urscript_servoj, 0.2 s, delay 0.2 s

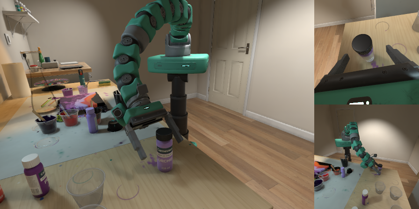R joints -22 27 21 12 60 17 65, 803 123 64, 44 62 -64, 81 -58 0, 110. Torso joints 424. Camera 1168 242 316, -89 -31 -34, -32 95 -4
servoj([-0.3869, 0.4776, 0.3578, 0.2046, 1.0473, 0.2957, 1.1424])
rq_move(1)
set_torso([0.424])

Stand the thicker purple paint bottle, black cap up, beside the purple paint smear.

servoj([-0.2864, 0.3966, 0.3772, 0.2667, 0.8681, 0.2760, 1.1199])
rq_move(0)
